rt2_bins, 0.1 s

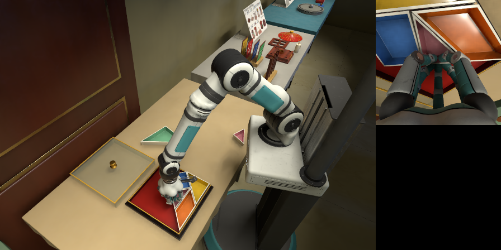R 450 238 825, -2 -2 -100, 55 83 -2, 9, tips 0 -18 147, 16 -7 146, 9 11 149, -3 4 148, -14 -4 149. Base. Camera 285 783 1805, 14 -71 -69, -98 -21 2

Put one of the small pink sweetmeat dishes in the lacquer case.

0 128 127 133 128 128 128 218 128 128 128 128 128 128 128 128 128 126 130 128 128 128 128 128 128 128
